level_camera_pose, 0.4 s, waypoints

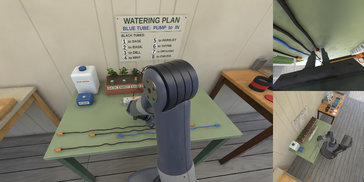R 147 590 375, 70 71 7, -11 1 99, 22. Base. Head -6 41. Camera 609, 0 66 75, 100 0 0
R537648344570571507489501599022 B500500500 E500500

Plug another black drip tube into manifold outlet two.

R537648344570571507489501599000
